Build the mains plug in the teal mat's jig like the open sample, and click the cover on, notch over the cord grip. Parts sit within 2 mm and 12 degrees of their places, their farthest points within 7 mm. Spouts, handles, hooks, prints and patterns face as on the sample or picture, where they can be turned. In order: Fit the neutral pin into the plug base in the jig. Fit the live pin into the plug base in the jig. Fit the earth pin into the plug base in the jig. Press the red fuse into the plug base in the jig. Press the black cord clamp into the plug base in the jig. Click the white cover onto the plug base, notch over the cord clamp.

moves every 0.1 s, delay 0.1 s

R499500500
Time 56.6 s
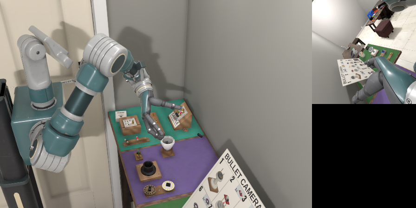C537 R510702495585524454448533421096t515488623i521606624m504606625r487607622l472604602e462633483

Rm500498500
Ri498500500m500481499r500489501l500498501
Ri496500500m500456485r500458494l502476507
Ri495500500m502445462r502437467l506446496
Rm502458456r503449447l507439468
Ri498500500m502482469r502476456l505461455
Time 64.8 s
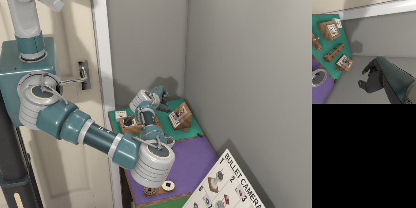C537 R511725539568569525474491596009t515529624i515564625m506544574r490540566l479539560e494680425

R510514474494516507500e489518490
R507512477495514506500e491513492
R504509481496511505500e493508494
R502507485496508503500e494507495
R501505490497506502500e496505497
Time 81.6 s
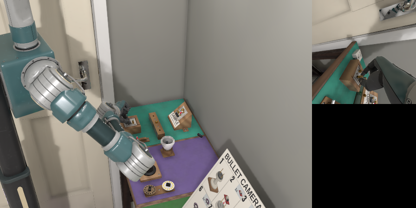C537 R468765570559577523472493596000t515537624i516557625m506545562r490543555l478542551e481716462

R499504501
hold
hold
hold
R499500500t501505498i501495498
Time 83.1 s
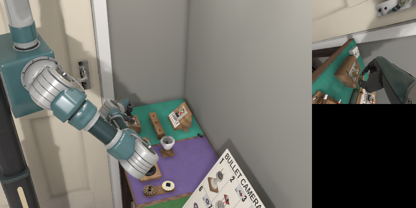C537 R474762570559577522472493596007t515532624i516563626m506544566r490541559l478540554e484713462

R541500505499500500500m500500503r500500503l500500503
R540500505m500500502r500500502l500500502
R536502505m500500502r500500502
R527506504499500500500r500500502l501500501
R518510503m500500502r500500502l501500501
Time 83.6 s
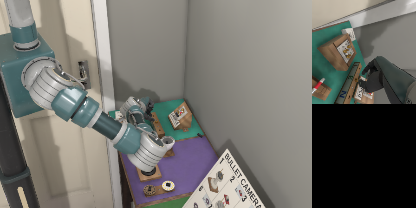C537 R495762573559578521472495596007t515531624i516563626m507543572r490541564l478540558e490705462

R508511502m500500502
R501509500r500499501e500500501
R498505500l500499501
hold
hold
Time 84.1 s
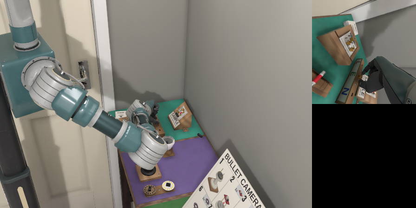C537 R499767573559578521472495596007t515531624i516563626m507543574r490540566l479539559e491705463

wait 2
R498502500t500504500i500495500
R498503500500499500500
R499502501i500494500
Rt500503500i501494500
Rt500503500i501494500
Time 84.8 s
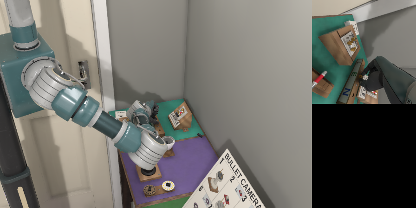C537 R499768574559578521471495596001t515535624i516558626m507543574r490540566l478539560e490705463

Rt500499500i500498499
Rt501504499i501495498l501500499
Rt501509497i501491496m500500497r500500497l501500497
Rt501512496i502490496
R498500500i502490496m500500497r500500497l501500497
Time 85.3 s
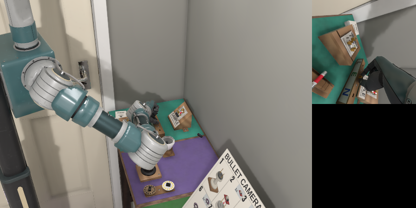C537 R499768574559578521471495596000t515535624i516555625m507543572r490540564l479539558e490705463

R498497500t501511496i502489496m500500497r500500497l501501497
R499491500m500500497
R499484500m500500497r500500497l500500498
R499477500t501510497m500500497r500501497l500500498
R496475500
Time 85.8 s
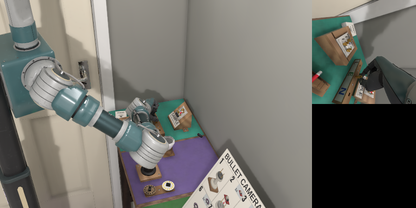C537 R498763573558578521471495596000t515536624i516555625m507544568r490540560l479539554e491703463

R489478501m500500497r500501498l500501498
R480484501
R471491501t502511497m500500497r500501498
R464497502
R460499502500500499500m500501498l500501499
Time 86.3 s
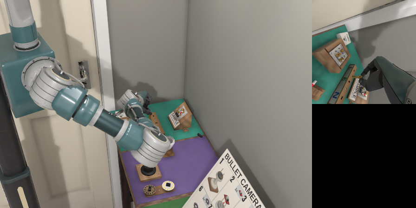C537 R489755574558578521471495596000t515536624i516555625m507544564r490541557l479540552e492702463

R462500501r499501499e492514508
R467501501
R477503501
R487507501
R494509500
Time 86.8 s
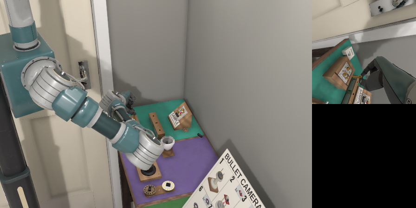C537 R473756574559578521472495596000t515536624i516555625m507545563r490542556l478541551e487710467

R497508500
R498505501
hold
R499500500
hold
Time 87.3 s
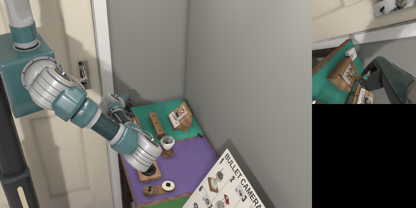C537 R472759574559578521471495596000t515536624i516555625m507545563r490542556l478541551e486711467

hold
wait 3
R499500501501500500500
R499500501502501500500
R499501501
R499501501
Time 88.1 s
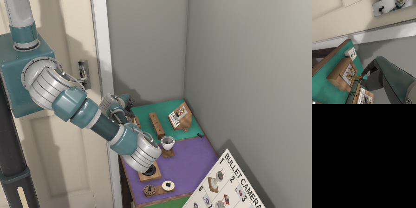C537 R473759574559577522472494596000t515536624i516555625m507545563r490542556l478541551e485712466

R499502501
R499503500i502490496r500501499
R498504500
R498504500
R499504500
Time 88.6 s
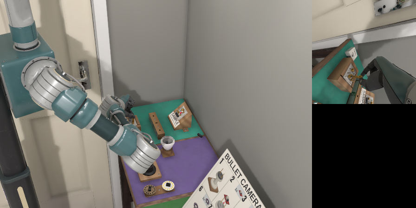C537 R473760574559577522472494596000t516536624i517555625m507545562r490543556l478541551e485712466

R499505500
R499505500
R499504500
R499504501
R499504500
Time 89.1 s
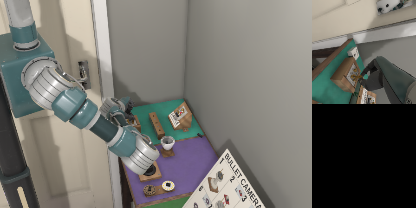C537 R473763574559577522472494596000t516536624i517555625m507545562r490543556l478541551e484713466

R499503500
hold
hold
hold
R498500501t501506498i500495498
R498501501t501500500i500499500
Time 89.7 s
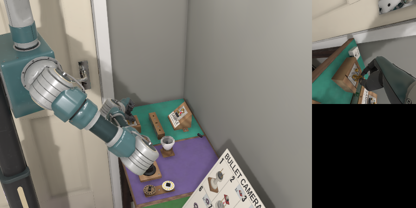C537 R473764574559577522472494596000t516536624i517555625m507545562r490543556l478541551e484714466

R499500500t500499500i500501500
R499498500t500498500i500501500
R499496500t500498500i500502500
R499494500t500497500i500503500
R499493500t500492500i499509500m500499504r500499504l500500502
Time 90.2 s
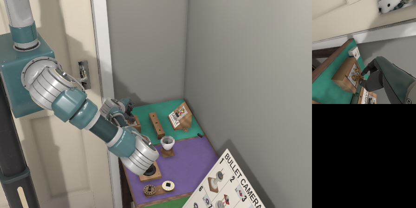C537 R473763574559577522472494596002t516534624i517558626m507545562r490543556l478541551e484714466

R499493500t500488500i499514500r500499503l500499503
R500496494m500499508r500498507l501498506
R502498487499501500500i499507500m500499507r500499504
R504500477498501500500m499500506l500500503e504490482
R505502470497502500500m499500504r500500502l500500502
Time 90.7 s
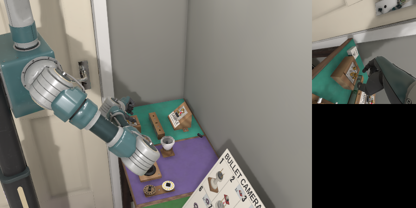C537 R473761571559578522473494596020t516522624i516572626m507543570r490541562l479539556e485712463

R506507466497502499500r500500502
R506513467496502499500r500500502
R505518472r500500502l501500501
R503520480498501500500m500501500l501500501
R501518488
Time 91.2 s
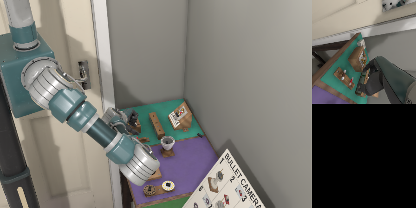C537 R477766555560578516475499597022t515521624i515572626m506543574r490541565l478539559e484708450

R500513496
R499507500
hold
hold
hold
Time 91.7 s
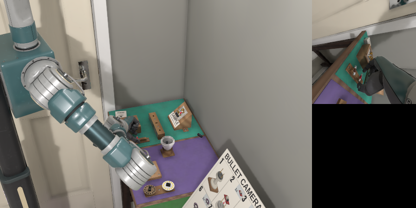C537 R478772551560578515476500597022t515521624i515572626m506544574r490541565l479539559e482709447

hold
R499502500499501499500t500505500i500494500
R499504500
R498503501i500494500
R499501501t500504500i500494500
Ri500494500
Rt500504500i500496500
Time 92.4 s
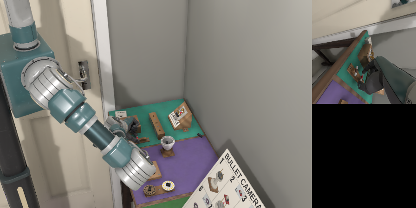C537 R478773551561578513477501597014t516526624i516566626m506544574r490541565l479539559e481710448

Rt500503499i500495498
Rt500507498i501491497m500500498r500500498l500500498
R499499500t501511497i502488496m500500497r500500497
R499493500m500500497l501500497
R499486500500501500500t501512497m500500497r500500497e506493500
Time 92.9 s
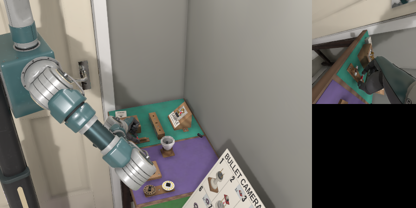C537 R478773551561578513477501597012t515526624i515563625m506544572r490541564l479539558e481710448

R499479502500503502500m500500497r500500497l501501498
R498475504499506505500m500500497l500500498
R498478507498511509500m500500497r500500497l500500498
R498485509498515513500
R498492511498520517500m500500497r500501497l500501498
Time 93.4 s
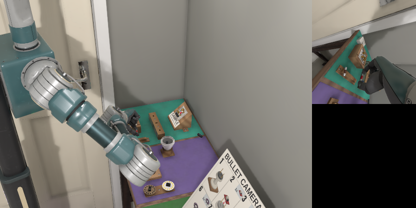C537 R477763553556583507486501599012t515527624i516563625m506544568r490540560l479540555e485708450

R498496513500524520500
R498498514502528522500i501489497m500500497r500501498l500501498
R499498513505530524500e494511514
R499498513508531525500
R499498512511532524500m500501499r499501499l500501499
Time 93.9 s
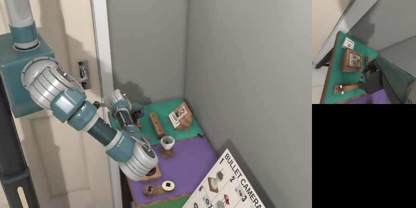C537 R475761558519598491532502595012t515527624i515563625m506544564r490541557l478541552e483713460

R498500511514532523500
R497500510516532521500
R497501508517530517500
R496501508518528514500
R495501507517525511500e469517490
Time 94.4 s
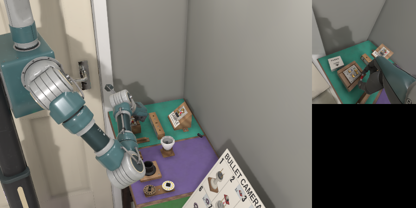C537 R473761565480596519578504562012t515527624i515563625m506545563r489542556l478542551e471723458

R495502505516522509500e470515491
R496504504513517506500e473513493
R496506504509513504500e477511496
R498506503505508502500
R498505501502503500500
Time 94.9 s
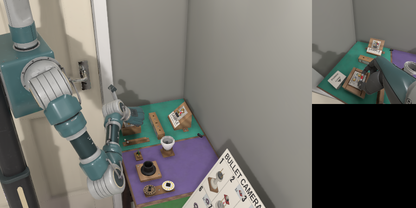C537 R471762569479584551595505531012t515527624i515563625m506545563r489542556l478542551e456731454

R499503500
hold
hold
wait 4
R498500501500500499500
R498501502501501498500
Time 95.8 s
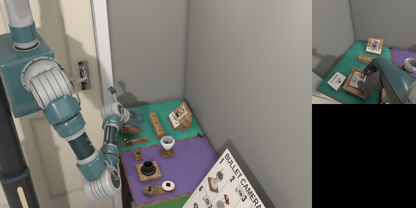C537 R471764569480583553596505529012t515527624i515563625m506545563r489542556l478542551e455732454

R498502502501501498500
R499503501
R499504500
R499504500
R499503500
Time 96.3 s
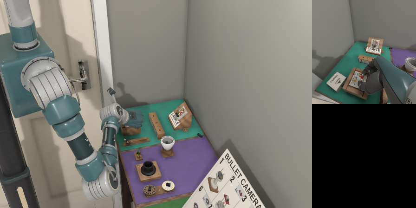C537 R471765570482583554596502528012t515527624i515563625m506545563r489542556l478542551e453733454

hold
hold
hold
Rt500506499i501494499
Rt501500500i500499500
Rt500499500i500501500
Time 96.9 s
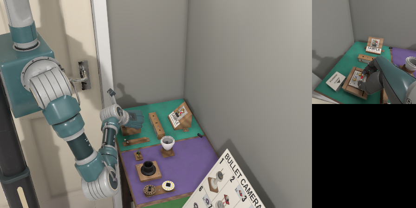C537 R471766570482583554596502528012t515527624i515564626m506545563r489542556l478542551e453733454

Rt500498500i500501500
Rt500498500i500502500
hold
hold
Rt500501500i500502500m500498503r500500503l501498502
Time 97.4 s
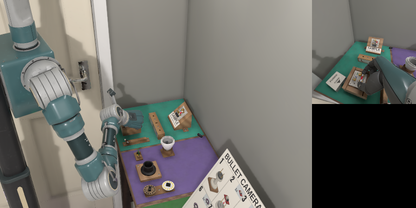C537 R471766570482583554596502528016t516524624i515566626m506545563r489542556l478542551e453733454

Rm500499503r500499504l501497503
R498500500m500499507r500500505l500499503
R497499500r500500504l500499506
Rr500500504
R498497501t499500500m500500502
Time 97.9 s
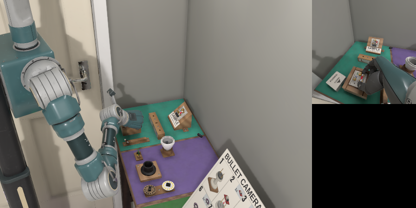C537 R471766570482583554596502528016t516525624i515568626m506543569r490542561l478540555e453733453

R499495501m500500502r500500502l501500502
R499493500499500499500m500500502r500500502
R498493500498500499500m500500502
R495494501493500497500m500500502r500499501
R491496502486500494500m500500502
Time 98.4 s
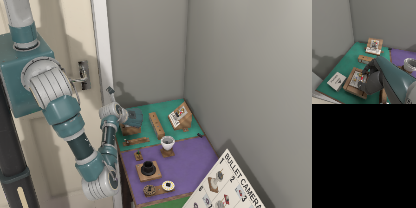C537 R471764569483583552596502528016t515525624i515568626m506543572r490542565l479539559e453733454

R489498502481500493500
R487499502478500492500r500499501e504505536
R488499501480500493500e504503534
R491499501485500494500
R495500500491500496500
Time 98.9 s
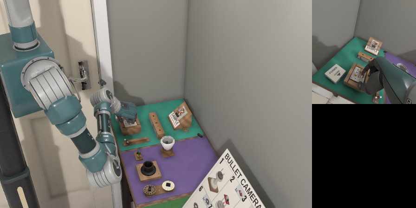C537 R466763569494597523596499528016t515525624i515568626m506543574r490540566l479539559e454735470

R497501500
R498502500
R499504500
R499506501
R499506501
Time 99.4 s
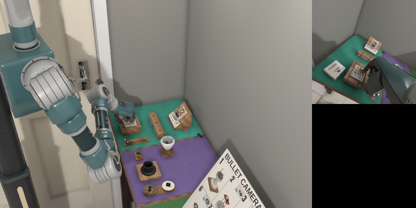C537 R465764569498599516596498528016t515525624i515568626m506543574r490540566l479539559e454736473

R498509501
R498511500i499502500
R497514500
R497516500
R496517500i500504501
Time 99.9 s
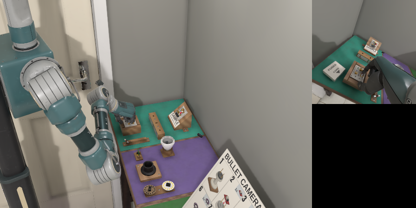C537 R466764569500598517596496527014t515525624i515566624m506543574r490540566l479539559e453736473

Ri500505501
R496514500i499506502
R496509500
R497503500i499506503
R498496500i500506502
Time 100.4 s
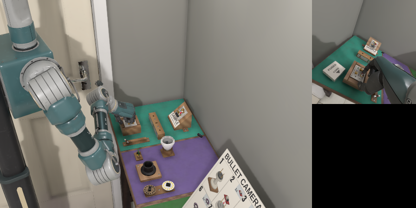C537 R465764569500599517596495527015t515525624i515567624m506543574r490540566l479539559e453736473

R499492500i500505502e505498502
R499490500i500501500
R499492499i500497499
Ri500496499
hold
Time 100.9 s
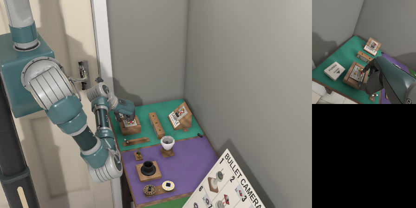C537 R465761569498599516596498528017t515525624i515571626m506543574r490540566l479539559e454735474

hold
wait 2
Rt500496501i500505501
Rt500485502i499517502
Rt500472501i500528500
Rt500469498i500529497
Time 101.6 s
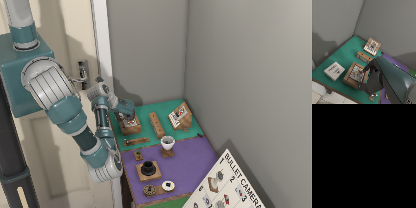C537 R465761569497599516596498528024t515520625i515576627m506543574r490540566l479539559e454735474

Rt500477497i501519496
hold
hold
Ri500503499
hold
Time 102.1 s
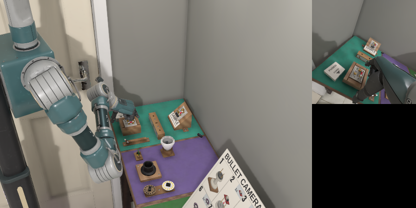C537 R465761569497599516596498528069t515488623i515602625m506543574r490540566l479539559e454735474

hold
Rt500503501i500499500
R499497501t500510501i500493501
R499495501500499500500t500515501i500488501
R502493500499497500500t501513499i500492500
